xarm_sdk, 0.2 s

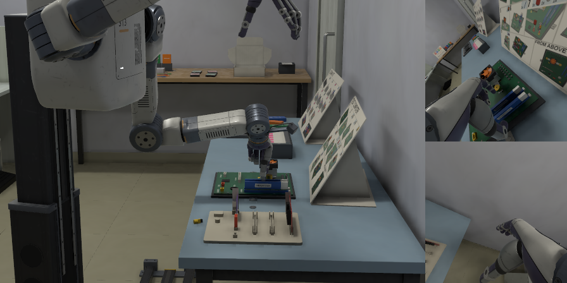R 451 17 1336, 0 0 -100, 100 0 0, 96, tips 15 -12 123, 21 106 124, 4 106 125, -13 107 122, -28 104 102. L 340 522 869, -1 2 -100, 11 -99 -2, 46, tips 16 -6 120, 15 -92 125, 6 -43 75, -10 -41 66, -22 -40 59. Base. Camera 749 -1410 1431, -28 93 -23, 96 29 0
right.set_servo_cartesian([451.4, 17.2, 1335.9, -180.0, 0.0, 90.0])
right.set_gripper_position(850)
right.move_thumb(14.9, -12.0, 123.1)
right.move_index(21.1, 105.6, 124.2)
right.move_middle(3.9, 106.3, 125.3)
right.move_ring(-12.6, 106.7, 121.6)
right.move_little(-28.1, 104.4, 102.2)
left.set_servo_cartesian([340.1, 522.2, 868.9, -178.8, 0.2, 6.2])
left.set_gripper_position(407)
left.move_thumb(15.5, -6.4, 120.1)
left.move_index(15.1, -91.5, 124.7)
left.move_middle(6.1, -43.3, 74.5)
left.move_ring(-9.6, -40.5, 65.8)
left.move_little(-21.5, -39.5, 59.2)
base.move(0.0, 0.0, 0.0)

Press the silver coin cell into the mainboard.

right.set_servo_cartesian([451.1, 17.1, 1336.1, -180.0, 0.0, 90.0])
left.set_servo_cartesian([338.3, 494.3, 871.5, -179.0, 0.2, -3.3])
left.set_gripper_position(263)
left.move_thumb(16.0, -18.6, 106.3)
left.move_index(15.6, -78.5, 108.1)
left.move_middle(6.1, -43.3, 74.4)
left.move_ring(-9.7, -40.2, 65.4)
left.move_little(-21.3, -39.5, 59.3)
base.move(0.0, 0.2, 0.0)
